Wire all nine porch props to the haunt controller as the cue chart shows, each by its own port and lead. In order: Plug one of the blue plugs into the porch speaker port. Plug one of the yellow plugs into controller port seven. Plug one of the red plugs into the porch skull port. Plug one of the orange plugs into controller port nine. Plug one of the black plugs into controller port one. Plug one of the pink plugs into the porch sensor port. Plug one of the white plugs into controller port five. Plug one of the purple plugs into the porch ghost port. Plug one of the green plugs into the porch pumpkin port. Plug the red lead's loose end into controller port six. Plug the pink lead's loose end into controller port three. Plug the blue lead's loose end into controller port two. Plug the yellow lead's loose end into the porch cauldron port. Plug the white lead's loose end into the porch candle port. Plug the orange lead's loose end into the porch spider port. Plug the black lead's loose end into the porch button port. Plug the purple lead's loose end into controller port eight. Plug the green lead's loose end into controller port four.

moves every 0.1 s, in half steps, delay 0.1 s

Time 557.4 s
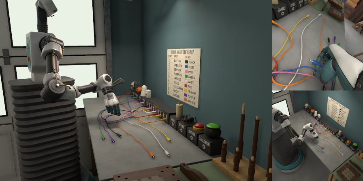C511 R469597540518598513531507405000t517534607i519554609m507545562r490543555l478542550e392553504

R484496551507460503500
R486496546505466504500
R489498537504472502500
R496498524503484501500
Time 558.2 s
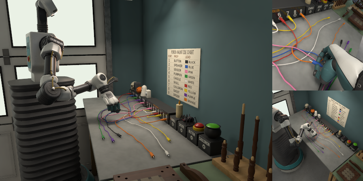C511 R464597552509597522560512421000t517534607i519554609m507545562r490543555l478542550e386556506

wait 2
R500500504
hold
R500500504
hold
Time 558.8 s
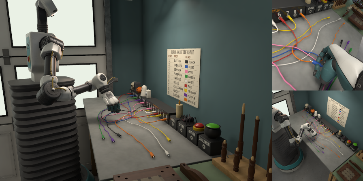C511 R465598552509597522560512421000t517534607i519554609m507545562r490543555l478542550e386556507

hold
B501504500
B505516500
B510531499
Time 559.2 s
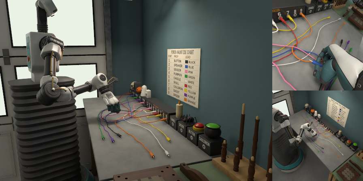C511 R464598553509597523560513421000t517534607i519554609m507545562r490543555l478542550e385557507

B514541499
B514542500
B512534500
B506518500
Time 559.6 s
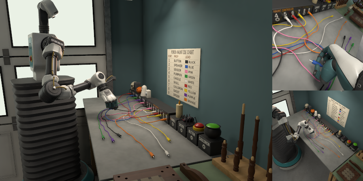C511 R459597571510597522560512421000t517534607i519554609m507545562r490543555l478542550e380558523

hold
hold
hold
hold
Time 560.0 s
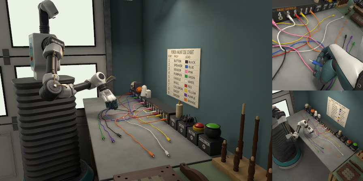C511 R459598571509597522560513421000t517534607i519554609m507545562r490543555l478542550e380556526

hold
hold
hold
hold
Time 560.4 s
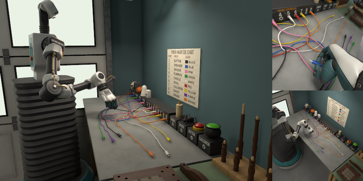C511 R459597572509597522560512421000t517534607i519554609m507545562r490543555l478542550e380557527

hold
hold
R493500516498488497500
R487504529496474493500
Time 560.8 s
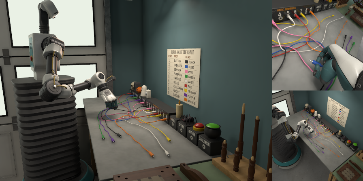C511 R459598572509597522560512421000t517534607i519554609m507545562r490543555l478542550e380557527

R480506540495464491500
R479508543497460490500
R479508543497460490500
R479510543496460489500
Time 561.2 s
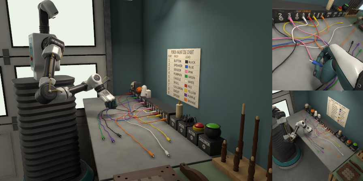C511 R456599578509597522576507435000t517534607i519554609m507545562r490543555l478542550e371562533

R482514541497466490500
R489520537498472492500
R497528530498484497500
R503532524499492498500
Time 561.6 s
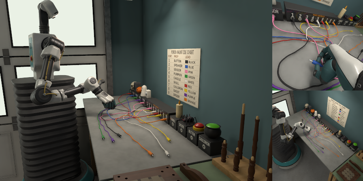C511 R453603586510597522590500456000t517534607i519554609m507545562r490543555l478542550e360566540

R507530519
R508528516
R507522515
R507514515
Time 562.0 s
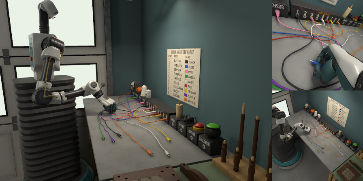C511 R454609589510597522591500458000t517534607i519554609m507545562r490543555l478542550e357570547

R503506510
hold
hold
hold
Rt503509495i502488493
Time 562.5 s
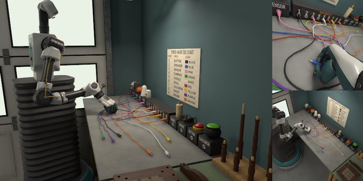C511 R454610591511597522591499458000t517534606i519554609m507545562r490543555l478542550e357571550

Rt501504499i501495498
Rt500499500i500501500
Rt500497500i500503500
Rt500495500i500504500
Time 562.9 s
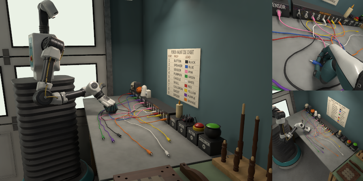C511 R454610591511597522591499458001t516534607i519555609m507545562r490543555l478542550e357571550

Rt500492501i499510499m500499505r500499502l500499501
Rt500492501i498511499m500499506r500498506l501498505
Rt501493501i498509499m500500506r500498504l500498504
Rt501500501i499501500m499499508r500498508l501498507
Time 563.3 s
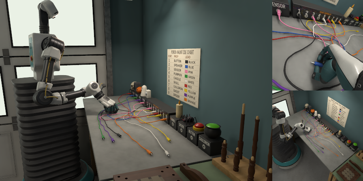C511 R454610591511597522591500458012t517527606i518564608m507544566r490542558l478541552e357571550

R498502501t501503500i501495499m500499505r500499505
R498504501t501508498i502490497m500499500r500500501l501500501
Rt501512496i502488495m500500497r500500497l501500497
Rm500500497r500500497l501500497
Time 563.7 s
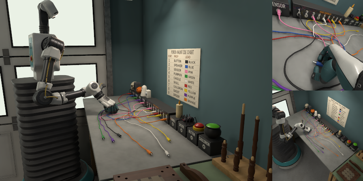C511 R454611591510597522591500458009t518529605i518562606m506543572r490540564l479539558e357571550

Rt499497502i498507503m500500502r500500502l500500502
Rt499494503i498509504l500500502
Ri498509504r500501503
Rt499494503i499506503m500500502r500500502l500500502
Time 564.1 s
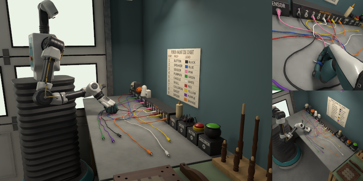C511 R454611591511597522591500458005t518533605i518562606m506543572r490540564l479539558e357571550

R497502499t499493503i499507502
R497500495500498500500m500501501
R494500490501496502500t499494502i499505501
R491500485499492503500t499498500i500501500
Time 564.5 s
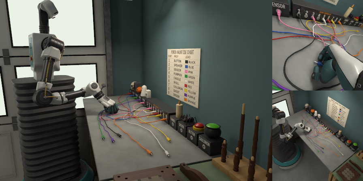C511 R454610590511597522591499458012t518528606i517567608m506543574r490540566l479539560e357571549

R491502485498492501500t500505498i501493498m500500499r500500498l500501499
R493504488t501511496i502488496m500500497r500500497l501500497
R494504494500498500500t501513496i502488495r500500497l501500497
Rt499497500i499503501m500500502r500500502l500500501
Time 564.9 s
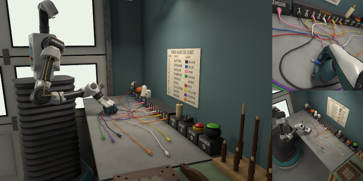C511 R453611587509597522593500462008t518530605i518563606m506544573r490540564l479539558e357568543

Rt499492502i499508503m500500502r500500502l500500502
Rt498491502i498508503m500500502r500500502
Rt499493502i499506502l500500501
Rt500500502i500498502
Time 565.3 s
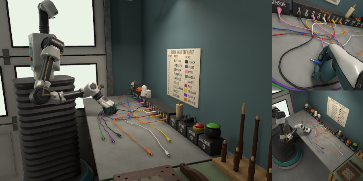C511 R453611587509597523593500462011t517529605i518565607m507544574r490540565l479539559e357567542

hold
Rt500503501i500496500
Rt500505500i500495500
Ri501495500
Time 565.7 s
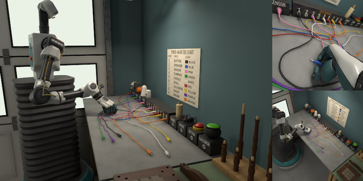C511 R453610587509597523593500462010t517528606i518563608m507544574r490540566l479539560e357567542

Ri501495500
Rt500503500i501495500
Ri500495500
Rt500501500i499500500
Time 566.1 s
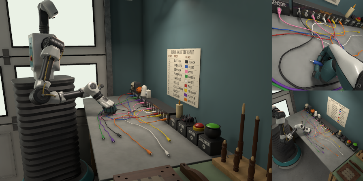C511 R453611587509597523593500462003t518532606i519557608m507544574r490540566l479539560e357567542

Rt500503499i500497498m500500499r500500499l500500499
Rt501507497i502493496m500500497r500500497l501500497
Rt501510495i502490494
R501500502m500500497r500500497l501501497
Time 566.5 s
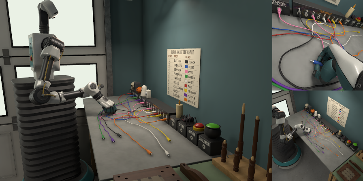C511 R453611587509597523593500462001t518534605i519556607m507544573r490540564l479539558e357567542

R501488502t501510496i502489495m500500497r500500497
R501474502m500500497r500500497l500500498
R499464503t501508496i502491496m500500497r500500497l500500498
R499464503t500505497i501494497m500500497r500500497l500500498
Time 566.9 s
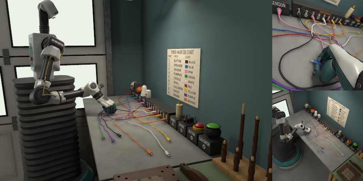C511 R453610587509597522593500462000t518535606i519555607m507544569r491540561l479540555e358567541

R502464503t500504498i501495498m500500497l500501498
R509466504500504500500m500500497r499501498l500501498
R530476508500514500500i501495497
R549486512500526500500m500501498r500501499l500501499
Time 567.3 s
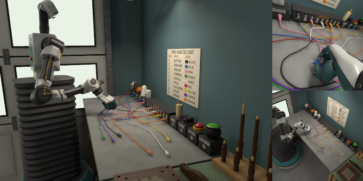C511 R453602587509597522592500462000t518535606i519556608m507544565r490540558l479541552e361566539

R563494516501534502500
R569496517501538502500r500502499l500501499
R573496517501538502500
R573496517500540500500
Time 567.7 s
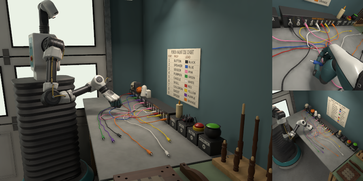C511 R464601589513597521583501444001t518535606i519556608m507545563r490542557l478542551e370573552

R572496515500540500500
R570496516500540500500
R570494516500538500500
R570496516500540500500
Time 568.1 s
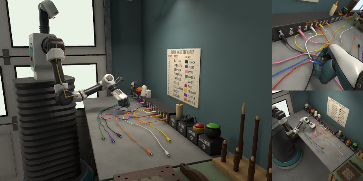C511 R479601592517597518565502424001t518535606i519556608m507545563r490543556l478542551e384576568

R572496515501540502500
R570496516501538502500
R567500514500536500500
R557508513500532500500
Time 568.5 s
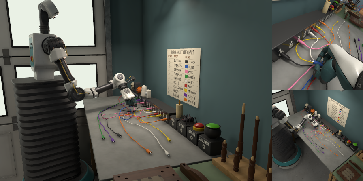C511 R493601595520597513543503410001t518535606i519556608m507545563r490543556l478542551e400572581

R535520507500520500500
R514526503500508500500
R500520500
hold
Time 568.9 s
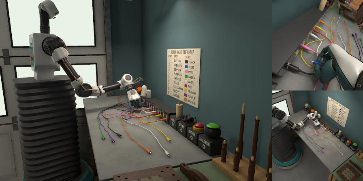C511 R501605597522597510529503404001t518535606i519556608m507545563r490543556l478542551e408568589

hold
R497498502
hold
R496498500
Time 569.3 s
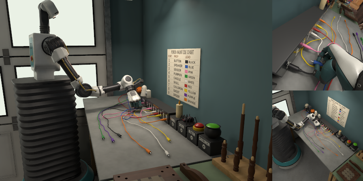C511 R501606597522597510529504404001t518535606i519556608m507545563r490543556l478542551e408568589

hold
hold
hold
R515496505501506497500
R531496509501510497500
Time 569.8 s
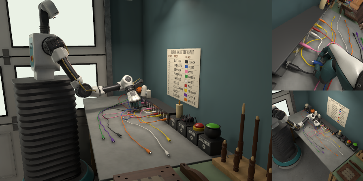C511 R501606597522597510529503404001t518535606i519556608m507545563r490543556l478542551e408568589

R540496513501510497500t500505498i500493497
R537498511501508497500
R528496509499506498500
R520496507
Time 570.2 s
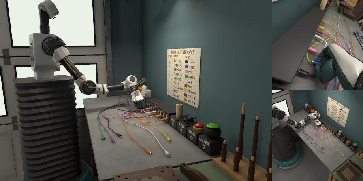C511 R509606599524597509523504403001t517534606i518556609m507545563r490543556l478542551e414564593

hold
R501496502502500499500
hold
hold
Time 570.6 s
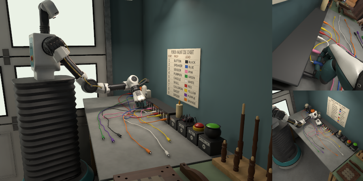C511 R511606599524597509522504403001t517534606i518556609m507545563r490543556l478542551e417562595

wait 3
R499494498
hold
hold
R498496501
hold
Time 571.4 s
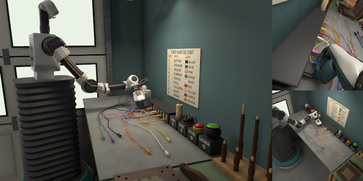C511 R511606599524597509522504403001t517534606i518556609m507545563r490543556l478542551e417562595

hold
R501498502500504500500
R503498505500508500500
R506498506
R508496505
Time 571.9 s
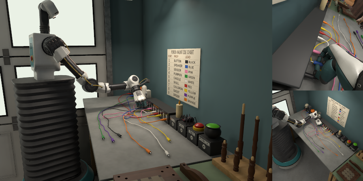C511 R512606599525597508519504402001t517534606i518556609m507545563r490543556l478542551e418561596

R509498504t502506497i501493496
R509498504t504507496i502492495
R508498505t504508496i502491495
Rt503509495i502490494
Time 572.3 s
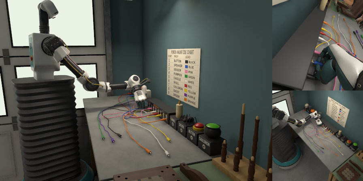C511 R513606599525597508518504402000t516535606i519555608m507545563r490543556l478542551e419560597

Rt503511495i502489494
Rt503512494i503488493
hold
Rt504518489i504483489m500500501
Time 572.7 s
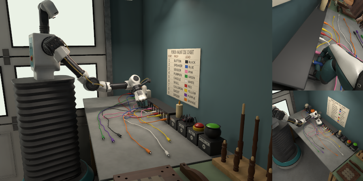C511 R514606600525597508518504402000t516535606i519555608m507545563r490543556l478542551e420559597

Rt505525483i505478483
R502500503500500500500t505525482i505477482
R507500503500502500500t506526482i506477482m500500499
R510500505500504500500
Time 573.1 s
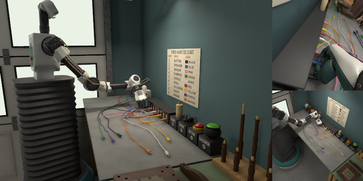C511 R514606600525597508518504402000t516535606i519555608m507545564r490543556l478542551e420559597

R511498507500506500500
R511498507500506500500
R511498507500508500500
R514498508499508498500
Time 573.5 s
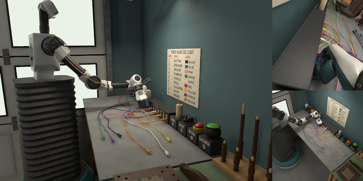C511 R515606601525597508515504401000t515536606i519555608m507545563r490543556l478542551e422557599

R517498509
R517498509
R517496509t507525482i506476480
R515494510
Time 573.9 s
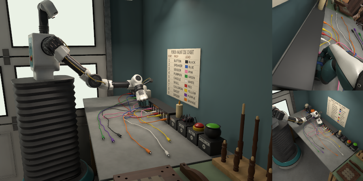C511 R516606601525597507512504401000t513536606i519555609m507545563r490543556l478542551e424555601

R513496511
R512498512
R513500511
R514500508
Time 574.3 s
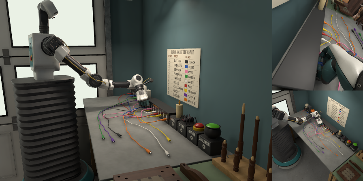C511 R516606601525597507511504401000t512537606i519556609m507545563r490543556l478542551e424554601

R515498505
R516498507
R517498509
hold
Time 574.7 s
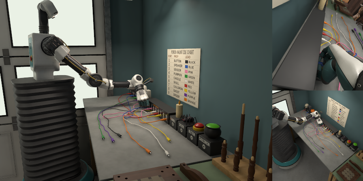C511 R517606601525597507511504401000t511537605i519555609m507545563r490543556l478542551e425554601

hold
R511498510
R509498511
R506500510
R504500511
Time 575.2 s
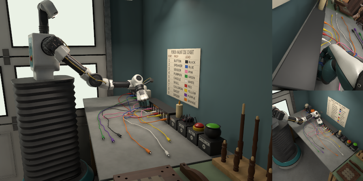C511 R517606601525597507511504401000t511537605i519555609m507545563r490543556l478542551e425553602

R507500512
R511500514
hold
R514498515
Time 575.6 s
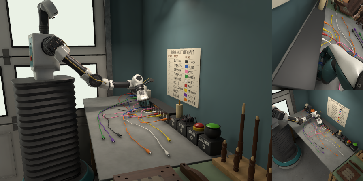C511 R517606601525597507511504401000t511538605i519556609m507545563r490543556l478542551e425554602

hold
hold
hold
R508500509500492500500t505513493i503486492
R503500505498486501500t500499500i500499500
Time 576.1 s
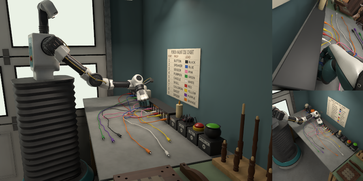C511 R517606601525597507511504401000t511538605i518556609m507545563r490543556l478542551e425553602

R498500501498484501500t500498500i500501500
R493500497498486501500t500496500i500503499
R491502496498488501500t501491502i499508499m500499503r500499502l500499501
R491500496498492501500t504489503i499509499m500499507r500497503l501498505
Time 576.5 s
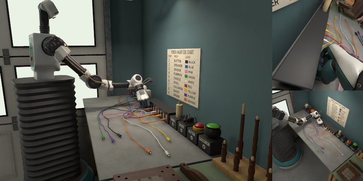C511 R517605602524597509520504402000t511537605i518558609m507545563r490543556l478542551e423556599

R486492497t506489502i499509500m500498507r500498506l500499503
R481484495498498501500t506490501i499509501m500500506r500499504l501499505
R474478492t505494500m500500505l500499504
R468472489t501502500i500502501r500500502
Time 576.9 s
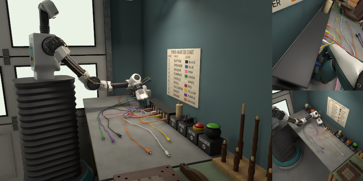C511 R515604601523597509523504403014t517526607i518566607m507543570r490540561l478540555e421558597

R453472488t499505499i500497500r500500502l500500502
R442474486t498505499i500496500r500500502
R445480486t499503500r500500502l501500501
R459484490r500500502
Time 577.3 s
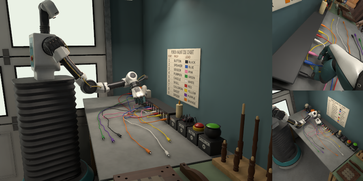C511 R507599598523597509524503403011t518528606i517565608m507543574r490540564l478540559e414564593

R478490494
hold
hold
hold
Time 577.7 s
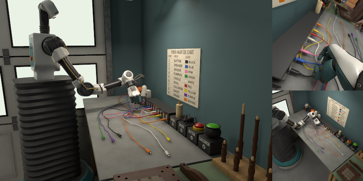C511 R502598597523597509524503403009t518530607i518564608m507543574r490540566l479539559e410567590

R516502507500502500500
R533508513
R548512518500504500500
R545514517500504500500
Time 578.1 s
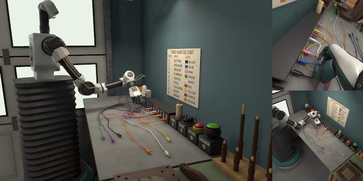C511 R505599598523597509523503403009t518530607i518564608m507543574r490540566l479539559e413565592

R533516513500504500500
R519520508
R508520505
R502518503
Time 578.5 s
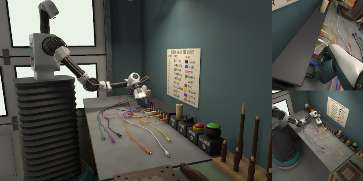C511 R512602600523597508521503402009t518530607i518564608m507543574r490540566l479539559e419560597

R501512502
hold
hold
hold
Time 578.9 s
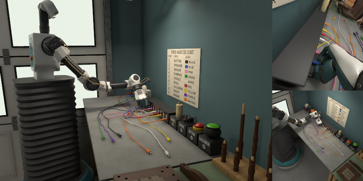C511 R513605601524597508520503402008t518530606i518564607m507543574r490540566l479539559e420559598

Rt500503500i500496501
R497506499
Rt500504500i500496501
Ri501495500
Rt500504500i501494500
